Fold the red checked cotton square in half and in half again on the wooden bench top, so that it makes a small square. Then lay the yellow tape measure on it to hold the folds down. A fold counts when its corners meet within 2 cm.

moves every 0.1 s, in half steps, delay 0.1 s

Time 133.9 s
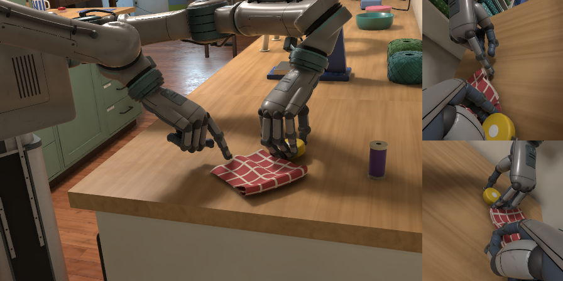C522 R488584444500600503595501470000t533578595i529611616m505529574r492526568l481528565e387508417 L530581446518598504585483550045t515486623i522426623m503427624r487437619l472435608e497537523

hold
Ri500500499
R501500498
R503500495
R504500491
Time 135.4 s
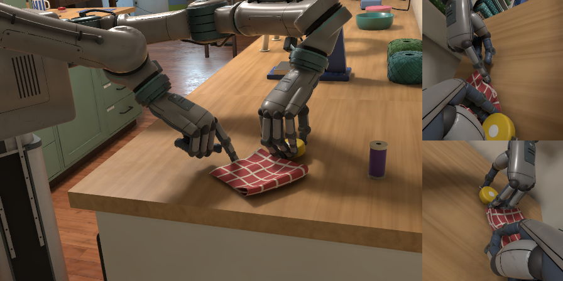C522 R490585441501600503595500470000t533578595i529611616m505529574r492526568l481528565e388510416 L530581446518598504585483550045t515486623i522426623m503427624r487437619l472435608e497537523

Ri500499499
hold
hold
L500498500
L500492500501500498500
Ri500499501 L498482499503500495500
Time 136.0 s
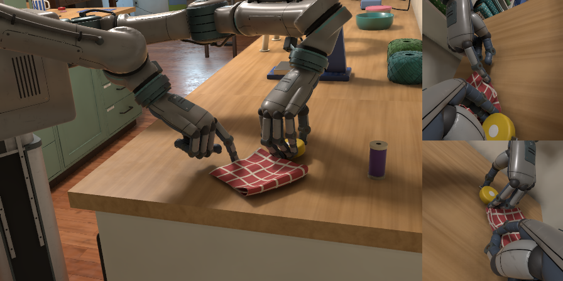C522 R490586441501600503595500470000t533578595i529611615m505529574r492526568l481528565e388510416 L530581446518598504585483550045t515486623i522426623m503427624r487437619l472435608e497537523

L494476498507500490500
L489474495510500490500
Ri501499501 L486478493510500490500
L481486492507500490500
L480496494506500492500
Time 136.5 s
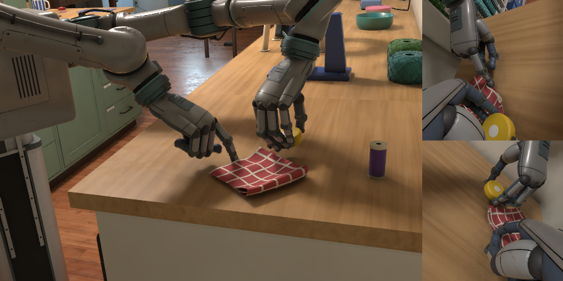C522 R490585441501600503595500470000t533578595i529610615m505529574r492526568l481528565e388510416 L528576445524597509583475549045t515486623i522426623m503427624r487437619l472435608e497533522

L488500497
Ri500499500
hold
L500500500
L498500499
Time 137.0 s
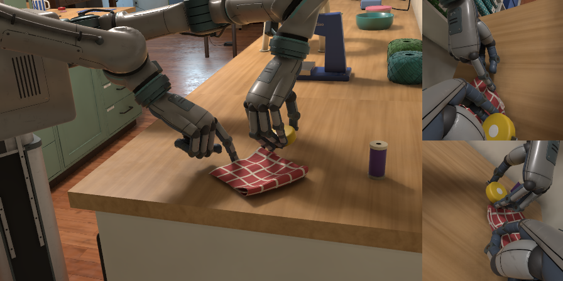C522 R490585441501600503595500470000t533578595i529610615m505529574r492526568l481528565e388510416 L525575444529595512582469548045t515486623i522426623m503427624r487437619l472435608e497532522

L495506497
Ri499499501 L492512494
L495516497
L498516499
L502514501
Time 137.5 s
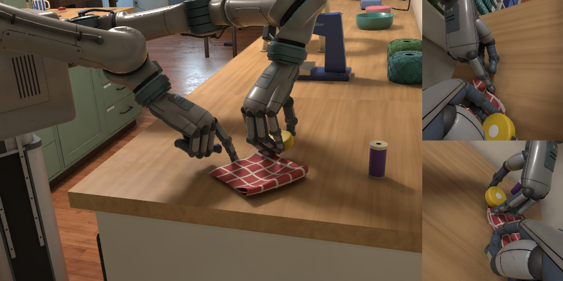C522 R490585441501600503595500470000t533578595i529610616m505529574r492526568l481528565e388510416 L524577444529595512582469548045t515486623i522426623m503427624r487437619l472435608e497532522

L503512502
L502508501
Ri500499500 L502506501
L505504503
L507502505
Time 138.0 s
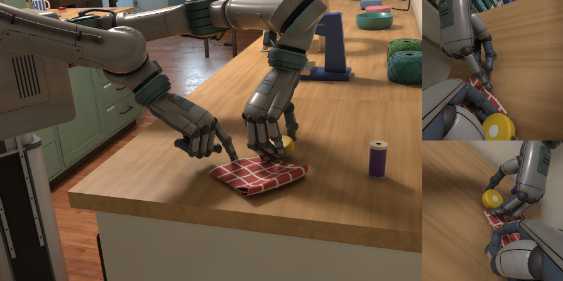C522 R490585441501600503595500470000t533578595i529610616m505529574r492526568l481528565e388510416 L524579444529595512582469548045t515486623i522426623m503427624r487437619l472435608e497533523

L511502505
L513502506
L513502506
L510502507
hold
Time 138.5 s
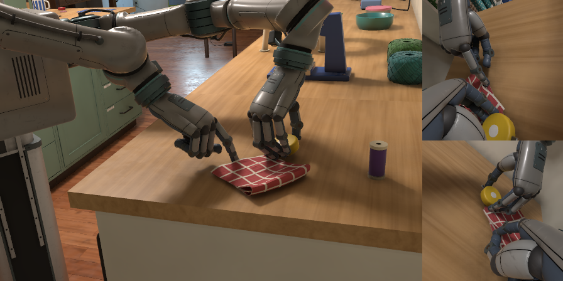C522 R490585441501600503595500470000t533578595i529611615m505529574r492526568l481528565e388510416 L527579445529595512582469549045t515486623i522426623m503427624r487437619l472435608e497533523

hold
Ri499498501
hold
L503500499
L504500501
L507500500
Ri500498501 L510500500
L510502500
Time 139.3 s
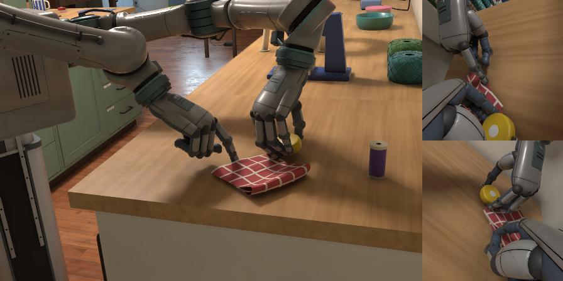C522 R490585441501600503595500470000t533578595i529610616m505529574r492526568l481528565e388510416 L528579446529595512582469548045t515486623i522426623m503427624r487437619l472435608e497533523

L506500499
L503500499
hold
hold
L502490501
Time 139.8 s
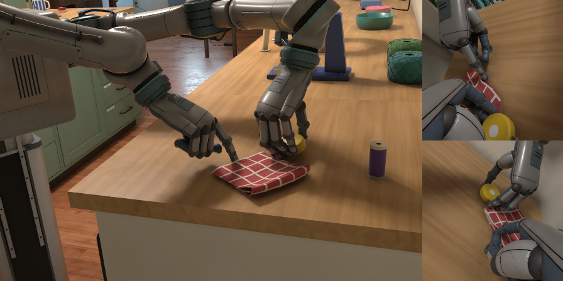C522 R490585441501600503595500470000t533578595i529610616m505529574r492526568l481528565e388510416 L530580446529595512582469548045t515486623i522426623m503427624r487437619l472435608e497533522

L502480501
L496478499500498500500
L489480495501494498500
L480484491503482492500e500498514
L474490489503470488500e502494518
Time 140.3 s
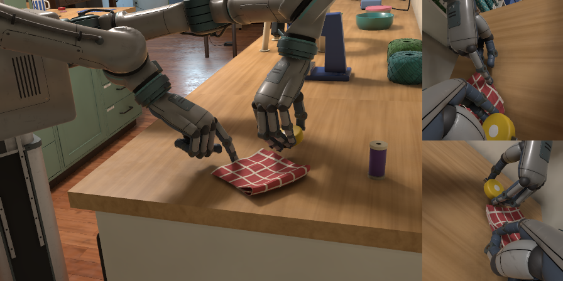C522 R490585441501600503595500470000t533578595i529610616m505529574r492526568l481528565e388510416 L528575445529595514579468551045t515486623i522426623m503427624r487437619l472435608e497531522

L469496489505466489500
L467500487505464489500
Ri499499500 L467506485507464490500
L470510487506468492500
L481512492503482495500
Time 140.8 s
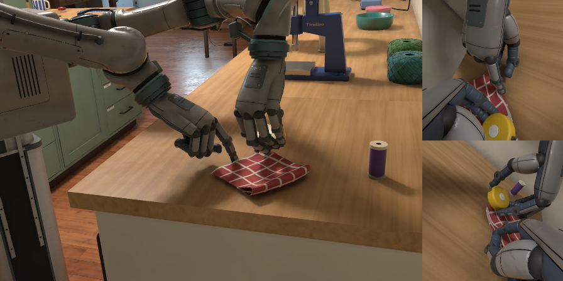C522 R490585441501600503595500470000t533578595i529610616m505529574r492526568l481528565e388510416 L520575442532590529555457571045t515486623i522426623m503427624r487437619l472435608e496528525

L494512498
hold
Ri500498501
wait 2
L501506498500498500500
L501510498
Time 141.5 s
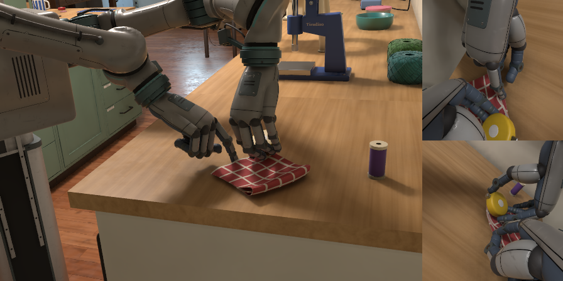C522 R490585441501600503595500470000t533578595i529610616m505529574r492526568l481528565e388510416 L518577442532589531551456574045t515486623i522426623m503427624r487437619l472435608e496528525

L500510500
L500508500
L503504499
Ri500499501 L507502500
L509502501
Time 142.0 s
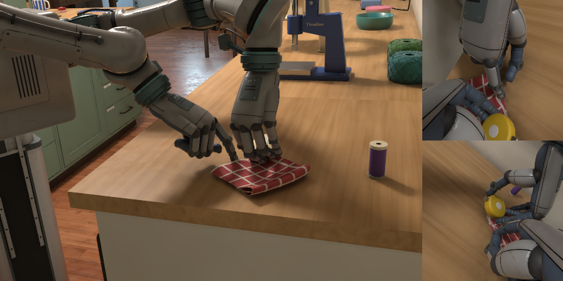C522 R490585441501600503595500470000t533578595i529610616m505529574r492526568l481528565e388510416 L518578442532589531550456574045t515486623i522426623m503427624r487437619l472435608e496528525

L510502500
L512502501
Ri500498500 L512502501
L512502501
L510502500
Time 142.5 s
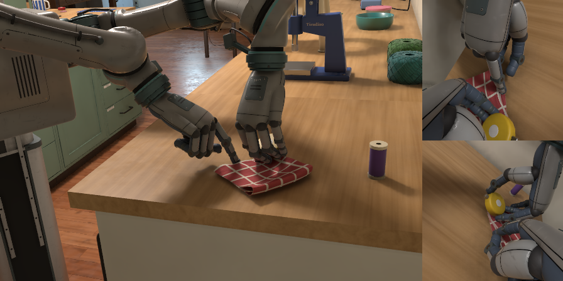C522 R490585441501600503595500470000t533578595i529611616m505529574r492526568l481528565e388510416 L521579442532590531551456574045t515486623i522426623m503427624r487437619l472435608e496529524

hold
hold
hold
R500498500
R501492503
R499486509i500501500
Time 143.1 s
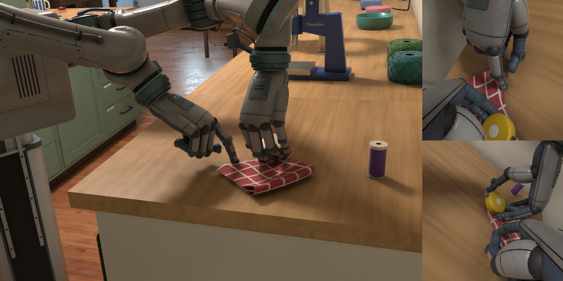C522 R490585441501600503595500470000t533578595i529609616m505529574r492526568l481528565e388510416 L522579442532590531551456574045t515486623i522426623m503427624r487437619l472435608e496529524

R494482515 L502502501
R483474518
R474468514
R456474501
R440484488
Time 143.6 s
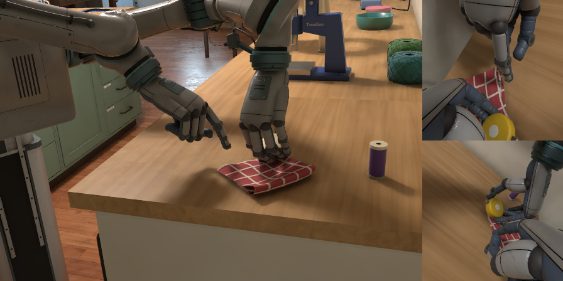C522 R485579445501600503595500470000t533578595i529610616m505529574r492526568l481528565e385506417 L522579442532590531551456574045t515486623i522426623m503427624r487437619l472435608e496529524

R434494479
R436502476
R451508479
R469508486
R484508491
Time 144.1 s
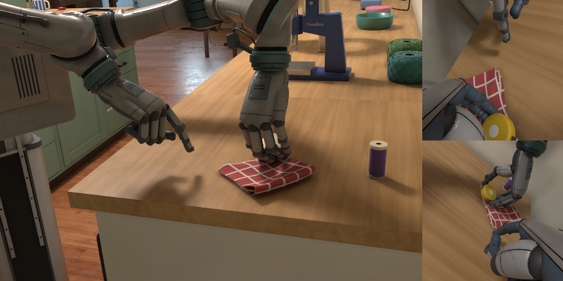C522 R471578440501600503595500470000t533578595i529610616m505529574r492526568l481528565e371502411 L522579442532590531551456574045t515486623i522426623m503427624r487437619l472435608e496529524

hold
hold
hold
R506500487488498489500
R510502475479494478500
R510502471474492475500
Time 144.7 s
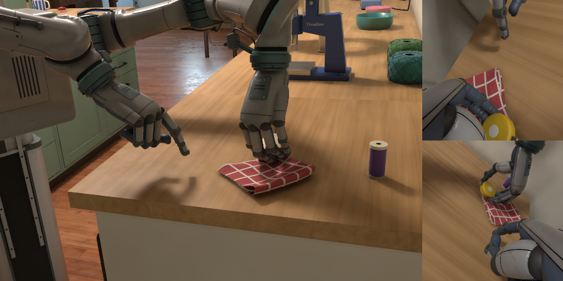C522 R469579437504600500595496470000t533578595i529610616m505529574r492526568l481528565e368502410 L522579442532590531551456574045t515486623i522426623m503427624r487437619l472435608e496529524

R509502470472494474500
R510504468472494474500
R510504468472492474500
R511504469472492474500
R511506469472494474500
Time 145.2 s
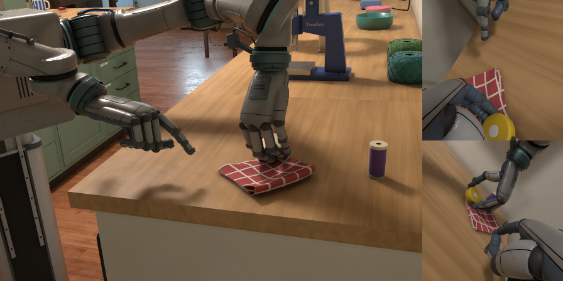C522 R472579429526594479593470480000t533578595i529610616m505529574r492526568l481528565e366502409 L522579442532590531551456574045t515486623i522426623m503427624r487437619l472435608e496529524

R511506469474494475500
R509504472475492476500e500534478
R505502482484496484500e499524484
hold
hold
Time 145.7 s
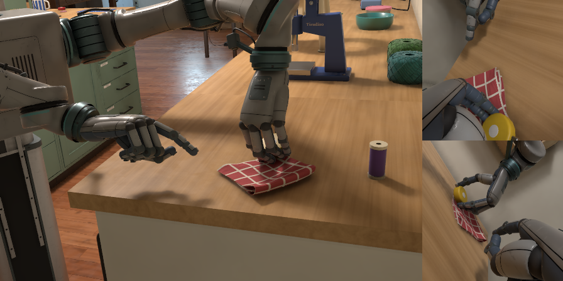C522 R476580421549578461584446496000t533578595i529610616m505529574r492526568l481528565e367509405 L522579442532590531551456574045t515486623i522427623m503427624r487437619l472435608e496529524

hold
hold
L500496500
L501490498
L498480492499500502500
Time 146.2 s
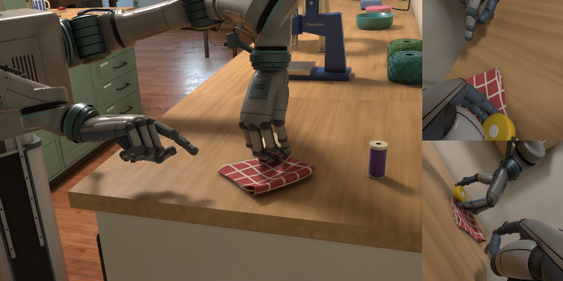C522 R476580421549578460584445496000t533578595i529610616m505529574r492526568l481528565e367509405 L522578442532589531551456574045t515486623i522426623m503427624r487437619l472435608e496529524

L496472485498500503500e497498486
L497474483489498509500
L499486484480496518500
L500492483477496523500
L497496479477496523500
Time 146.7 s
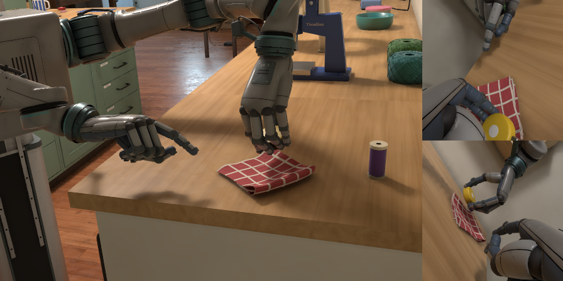C522 R476580421549578460584445496000t533578595i529610616m505529574r492526568l481528565e367509405 L521573438523595522553469579045t515486623i522426623m503427624r487437619l472435608e496529523

L495498475475496522500
L494502474475494522500
L496506478478494521500
L497510483480494518500
L498518489488496511500
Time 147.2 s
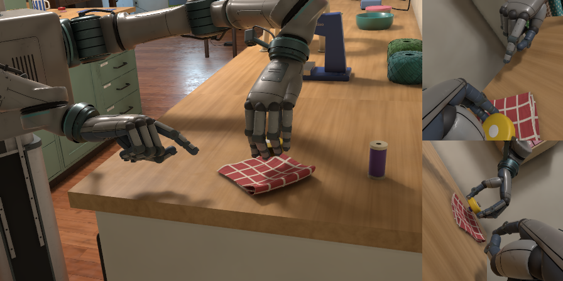C522 R476580421549578460584445496000t533578595i529610616m505529574r492526568l481528565e367509405 L519574431502600502553497585045t515486623i522426623m503427624r487437619l472435608e497534525

L497524493
L498518496
hold
hold
hold
L500504500
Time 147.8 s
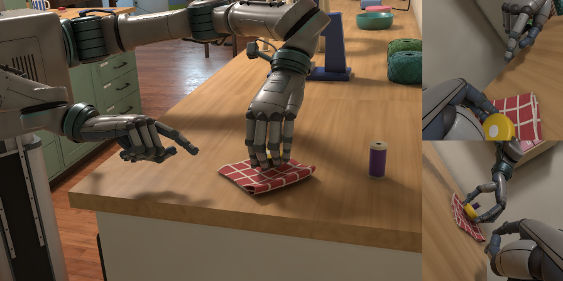C522 R476580421549578460584445496000t533578595i529610616m505529574r492526568l481528565e367509405 L518577429499600498552502585045t515486623i522426623m503427624r487437619l472435608e498536526

L498508499
L500510500
L500510500
L502508501
L502506501
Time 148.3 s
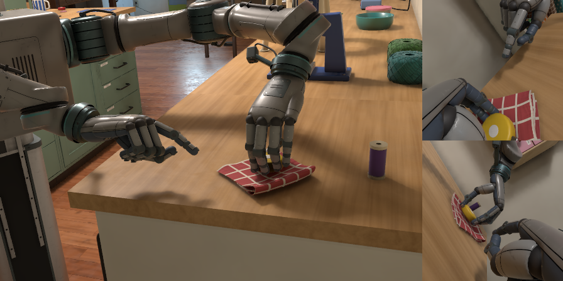C522 R476580421549578460584445496000t533578595i529610616m505529574r492526568l481528565e367509405 L518580429499600498552502585045t515486623i522426623m503427624r487437619l472435608e498537526

hold
hold
hold
R501498506510502510500 L500502500504500498500
R504496512520504521500 L500504500505500496500
R504494515523506523500
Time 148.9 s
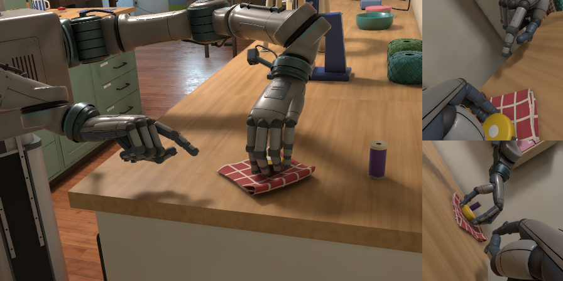C522 R476580421548579461584446495000t533578595i529610616m505529574r492526568l481528565e367508405 L519580429499600499552502585045t515486623i522426623m503427624r487437619l472435608e498537525

R504496515523506523500 L500502500
R503496514525506524500
R503496514526506522500e508480517
R504496512526506522500e510486514 Le501508498
R505498511525506524500e513490513
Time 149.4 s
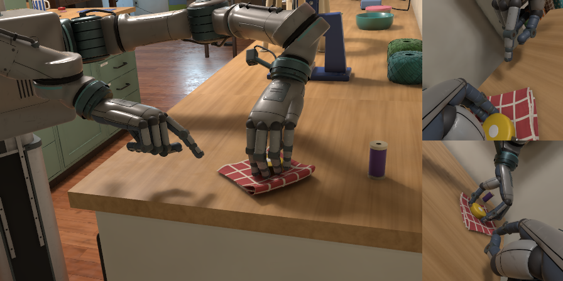C522 R476579425525594479593470480000t533578595i529610616m505529574r492526568l481528565e368501411 L519581429501600500552499585045t515486623i522426623m503427624r487437619l472435608e498537525

R504498508525508524500
R505500511524508521500
R507506515521506519500
R509516518516502516500
R513522516509502508500
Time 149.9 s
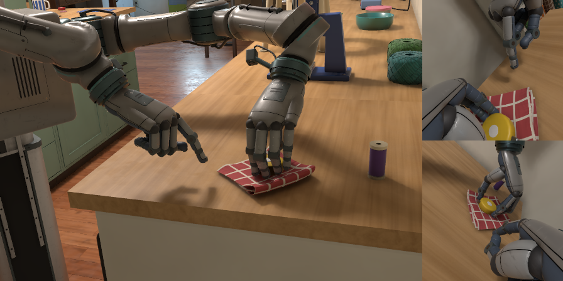C522 R477580429505600499595495470000t533578595i529610616m505529574r492526568l481528565e373501413 L519581429501600500552499585045t515486623i522426623m503427624r487437619l472435608e498538525

R514524512
R510522507
R506518502
R503510502
hold
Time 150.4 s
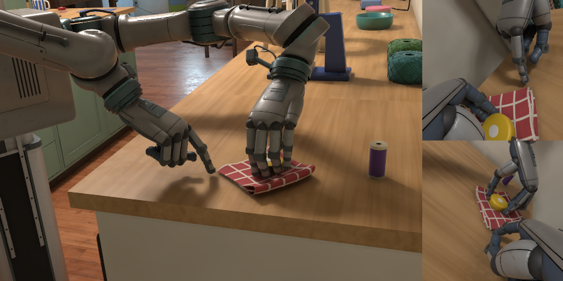C522 R480585432501600503595500469000t533578595i529610616m505529574r492526568l481528565e378504413 L519581429501600500552499585045t515486623i522426623m503427624r487437619l472435608e498538525

hold
hold
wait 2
R502500501
R504502505
R505502506
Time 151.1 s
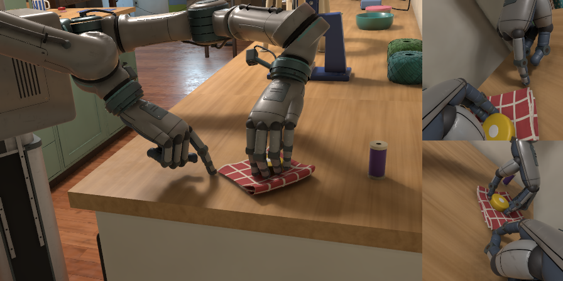C522 R480586433501600503595500470000t533578595i529610616m505529574r492526568l481528565e378504414 L519581429501600500552499585045t515486623i522426623m503427624r487437619l472435608e498538525

R507500505
R507500505
R507500505
hold
hold
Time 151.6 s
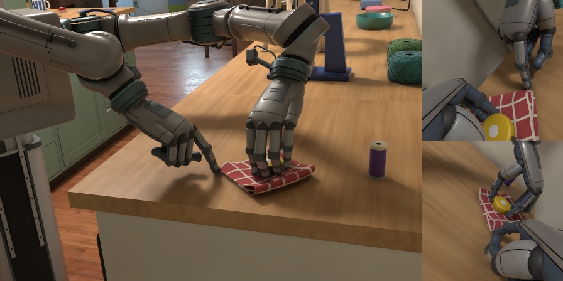C522 R481586434501600503595500470000t533578595i529610616m505529574r492526568l481528565e380504414 L519581429501600500552499585045t515486623i522426623m503427624r487437619l472435608e498538525

hold
R498500499
R497500498
R495500497
R493498495
R490494493
R487492491
